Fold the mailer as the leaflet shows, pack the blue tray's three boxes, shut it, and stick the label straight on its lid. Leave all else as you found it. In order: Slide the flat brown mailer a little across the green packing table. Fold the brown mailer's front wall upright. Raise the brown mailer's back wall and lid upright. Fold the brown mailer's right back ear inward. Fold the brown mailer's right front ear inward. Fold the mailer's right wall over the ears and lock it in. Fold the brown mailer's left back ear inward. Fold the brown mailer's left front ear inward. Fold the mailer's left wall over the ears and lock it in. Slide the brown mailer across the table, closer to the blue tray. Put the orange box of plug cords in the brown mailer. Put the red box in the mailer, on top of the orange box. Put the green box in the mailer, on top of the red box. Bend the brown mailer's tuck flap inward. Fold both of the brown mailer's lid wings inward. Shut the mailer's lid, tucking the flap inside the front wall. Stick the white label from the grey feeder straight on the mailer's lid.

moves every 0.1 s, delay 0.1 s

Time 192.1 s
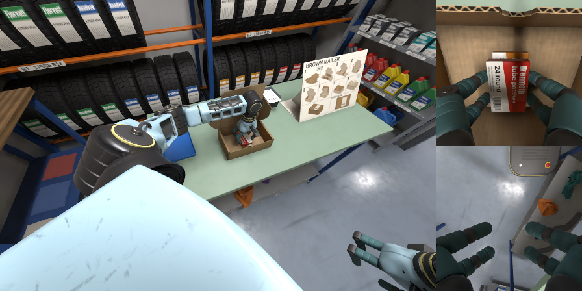C555 R592615243500600501429499570039t519472612i519527612m481527612r481472612e605571168 L532645365500600500406500465050t518531630i519465631m481466631r481532631e461588335 E546555

Lt500510500i500491500m500491500r500510500
Li500493500m500493500
Lt500506500i500497500m500497500r500506500
L499499499
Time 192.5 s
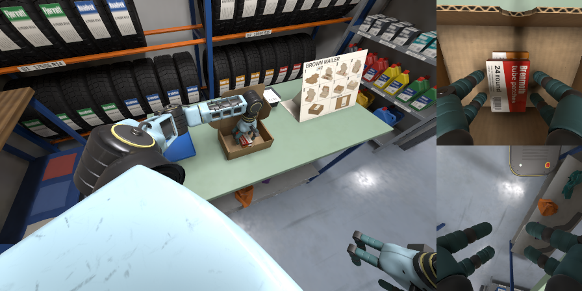C555 R592615243500600501429499570039t519472612i519527612m481527612r481472612e605571168 L532645365500600500406500465068t518542630i519457631m481457631r481541631e461588335 E546555

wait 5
L499498499
L499485498
L500469496
L501455494
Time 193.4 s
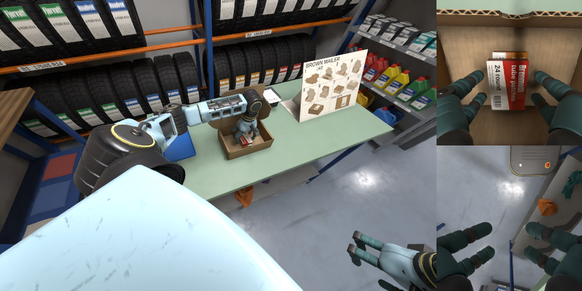C555 R591615243500600501429499570039t519472612i519527612m481527612r481472612e605571168 L531644365500600500406500465069t518542630i519457631m481458631r481542631e460587335 E546555

L502450492
L502461493
L500477495
hold
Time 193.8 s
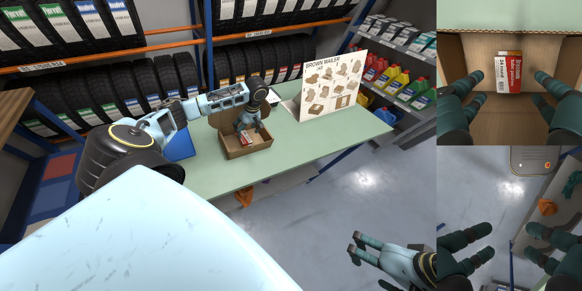C555 R592615243500600501429499570039t519472612i519527612m481527612r481472612e605571168 L532629363500600501406501465069t518542630i519457631m481458631r481542631e460584338 E546555

hold
hold
hold
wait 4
L478497492500491500500t500494500i500506500m500506500r500494500
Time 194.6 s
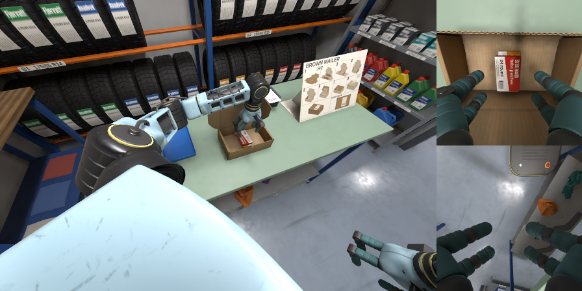C555 R591615243500600501429499570039t519472612i519527612m481527612r481472612e605571168 L532627362500600500406500465069t518542630i519457631m481458631r481542631e460583338 E546555

L457494483500482500500
L436491475500474500500e433487494
L424490471500469500500t500494500i500508500m500508500r500492500
L418489469499467500500t500500501i500501500m500501500r500499500
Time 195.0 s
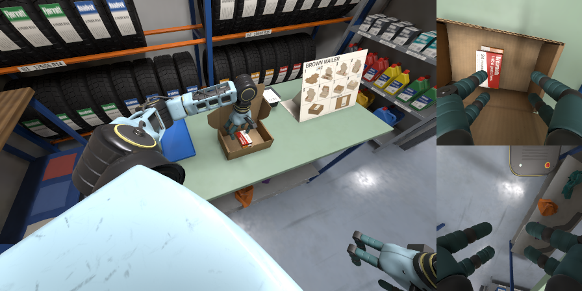C555 R591615243500600501429499570039t519472612i519527612m481527612r481472612e605571167 L519626357501600501415501447058t518537630i519462631m481463631r481537631e448582337 E546555

L417489469499466500500
L421489475498468501500i500498500e434377482
L425489483498469502500
L428490503498470501500
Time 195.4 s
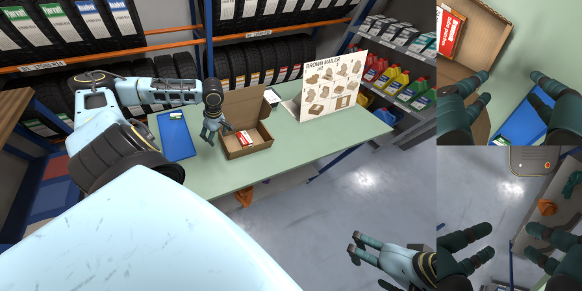C555 R592615243500600501429499570039t519472612i519527612m481527612r481472612e606571168 L493623349501600502440502420057t518537631i519464631m481464631r481536631e421559332 E546555

L430492526498471500500
L435494549499474500500
L441496564500478500500
L446498571500481500500
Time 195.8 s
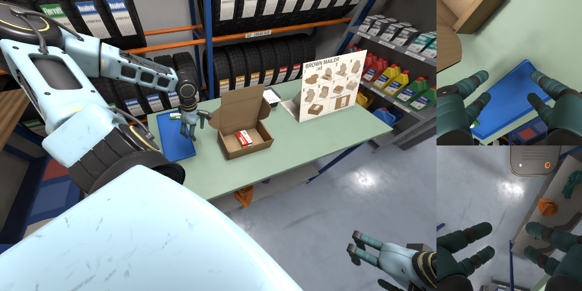C555 R592616243500600501429499570039t519472612i519527612m481527612r481472612e605571168 L471621358500600500467500405057t518537631i519464631m481464631r481536631e415527323 E546555

L449499573500482500500
L451499573500483501500
L452499573501483501500
L452500573502484501500
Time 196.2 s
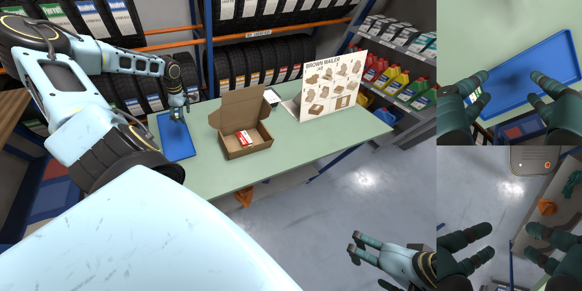C555 R592615243500600501429499570039t519472612i519527612m481527612r481472612e606571168 L454621382501600499487499401057t518537631i519464631m481464631r481536631e415531324 E546555

L453503573502484501500
L463516556501486501500
L478532533500489501500
L491532513
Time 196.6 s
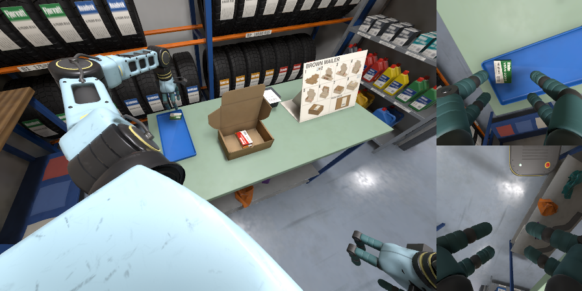C555 R592615243500600501429499570039t519472612i519527612m481527612r481472612e606571168 L442621402501600500502500400057t518537631i519464631m481464631r481536631e419550331 E546555

L499521504
hold
hold
hold
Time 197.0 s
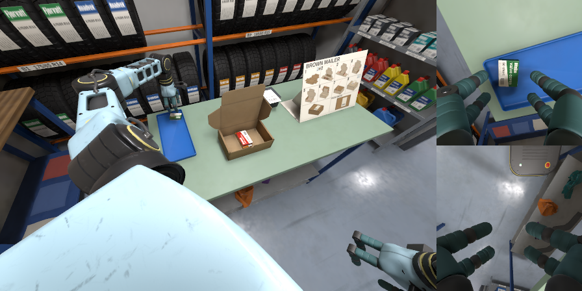C555 R592615243500600501429499570039t519472612i519527612m481527612r481472612e605571167 L440630406500600500507500400057t518537631i519464631m481464631r481536631e422560333 E546555

hold
L497513488493500499500
L494526478487500499500
L494534477486500499500
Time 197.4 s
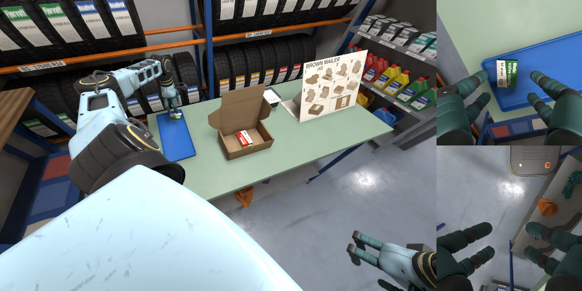C555 R592615243500600501429499570039t519472612i519527612m481527612r481472612e605571168 L439632405501600497507497400057t518537631i519464631m481464631r481536631e423561333 E546555

L496534482489500500500
L499527486
L500519486
L500509484
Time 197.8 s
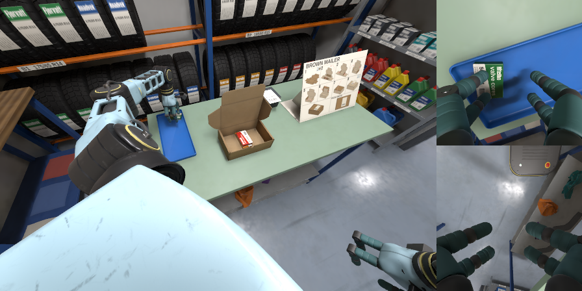C555 R592615243500600501429499570039t519472612i519527612m481527612r481472612e605571167 L438642399501599485507485401057t518537631i519464631m481464631r481536631e427568334 E546555

L500501481500500500500
L500488487501500500500
L499473497503501500500i500503501
L499461512509502500500
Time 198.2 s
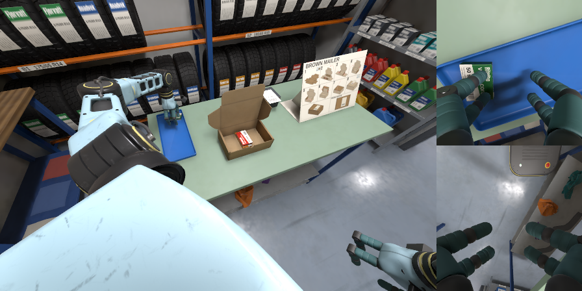C555 R592616243500600501429499570039t519472612i519527612m481527612r481472612e605571168 L438643395501599486507486401059t518537631i519462631m481463631r481536631e422564332 E546555

L499459521513503500500i500501500
L499470518512503500500
L500483510
hold
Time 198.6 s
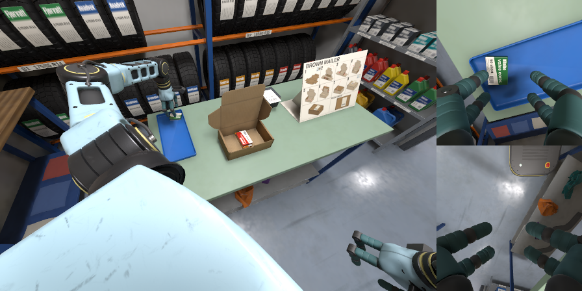C555 R592615243500600501429499570039t519472612i519527612m481527612r481472612e605571168 L438631401500600498504498400057t518537631i519464631m481463631r481536631e419553331 E546555

L500498501501500500500
hold
hold
hold
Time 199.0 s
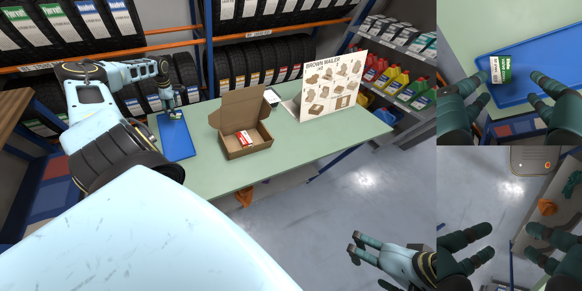C555 R592615243500600501429499570039t519472612i519527612m481527612r481472612e606571168 L438630402500600500504500400057t518537631i519464631m481463631r481536631e419552331 E546555

L499510496495500500500
L499522493490500500500
L499532492487500499500
L501534493488500500500
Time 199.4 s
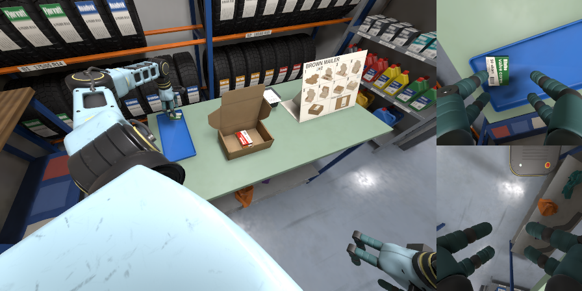C555 R592615243500600501429499570039t519472612i519527612m481527612r481472612e605571168 L437634401501600494504494400057t518537631i519464631m481463631r481536631e420558332 E546555

L502531494492500500500
L502525495
L501515496
L500507497
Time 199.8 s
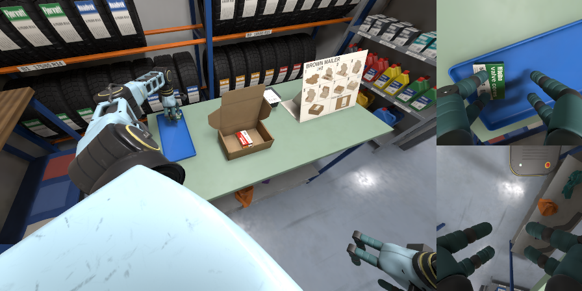C555 R592615243500600501429499570039t519472612i519527612m481527612r481472612e605571167 L437643400501599485504485401056t518537631i519464631m481464630r481536631e428570334 E546555

hold
Li500500501
Lm500501501
L500506498
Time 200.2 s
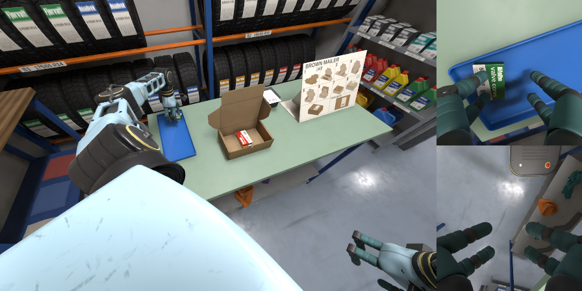C555 R592616243500600501429499570039t519472612i519527612m481527612r481472612e605571169 L437643400501599486504486401056t518537631i519464630m481463630r481536631e428570335 E546555

L500506496i500499501
L500506492
L500506488i500498501m500500501
L500506485
L500506483i500501501m500502501
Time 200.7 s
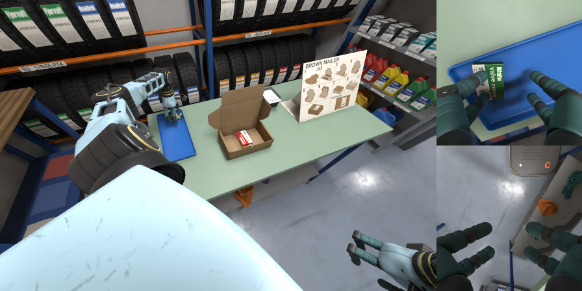C555 R592616243500600501429499570039t519472612i519527612m481527612r481472612e605571168 L437643400501599487504487401059t518537631i519462631m481461631r481536631e426569334 E546555

L500506482i500503501m500504502
L500507484i500507501m500505501
Li500508501m500507501
L499499492i500507501m500511501
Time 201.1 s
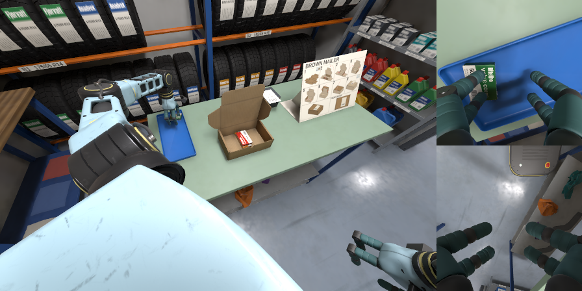C555 R592616243500600501429499570039t519472612i519527612m481527612r481472612e605571168 L438643396500599488504488401062t518537631i519458631m481457631r481536631e421565332 E546555

L499485497498500500500i500506500m500511500
L498475507503499500500i500505500m500511500
L498469519511499500500i500501499m500504499
L499475521513499500500i500498499m500498499
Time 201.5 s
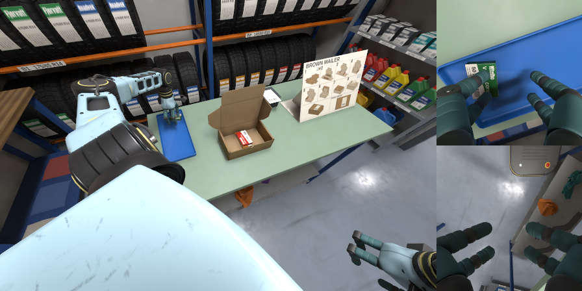C555 R592615243500600501429499570039t519472612i519527612m481527612r481472612e605571168 L438641394500599487504487401055t518537631i519465632m481465632r481536631e420561331 E546555

L500484514510499500500m500496500
Lm500496500
hold
hold
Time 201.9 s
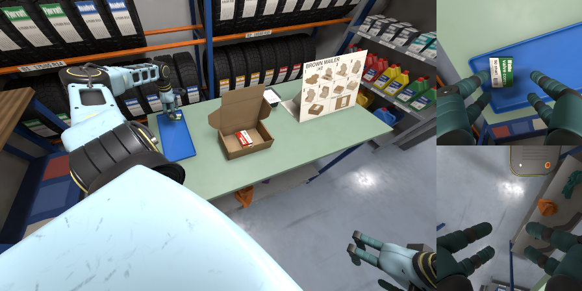C555 R592615243500600501429499570039t519472612i519527612m481527612r481472612e605571168 L437634401500600500506500400056t518537631i519464631m481465631r481536631e419554331 E546555

hold
L500499498
hold
hold
L501499497
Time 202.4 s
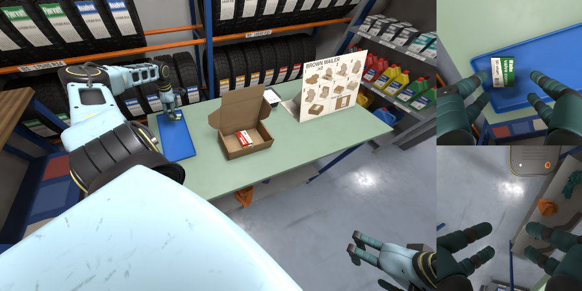C555 R592615243500600501429499570039t519472612i519527612m481527612r481472612e606571168 L438634401500600500506500400057t518537631i519464631m481464631r481536631e419554331 E546555

hold
hold
hold
hold
L500509503
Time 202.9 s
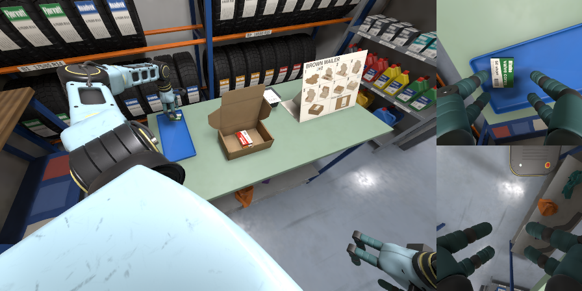C555 R592615243500600501429499570039t519472612i519527612m481527612r481472612e606571168 L438634401500600500506500400057t518537631i519464631m481464631r481536631e419553331 E546555

L501519507500499500500
L502527507500498500500
L503530506
L502529502
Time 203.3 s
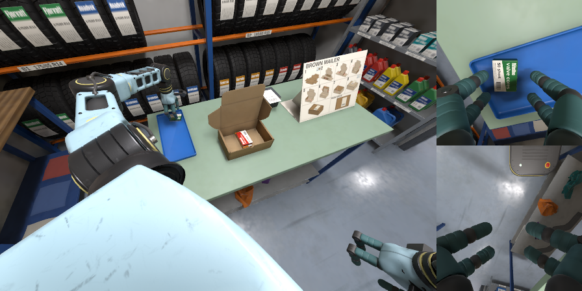C555 R592615243500600501429499570039t519472612i519527612m481527612r481472612e606571168 L438639403500600500507500400057t518537631i519464631m481464631r481536631e421562331 E546555

L502525500
L501516499
hold
hold
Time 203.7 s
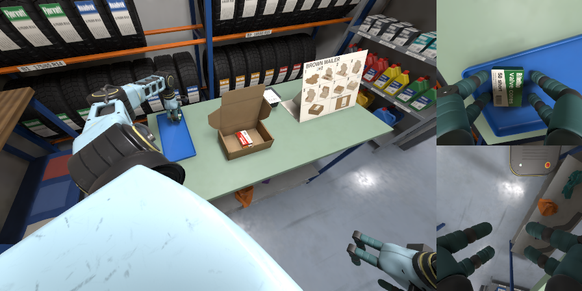C555 R592615243500600501429499570039t519472612i519527612m481527612r481472612e605571167 L438647404500600500508500400057t518537631i519464631m481464631r481536631e425570332 E546555

hold
hold
Lt500495500i500505500m500505500r500495500
hold
Li500505500m500505500
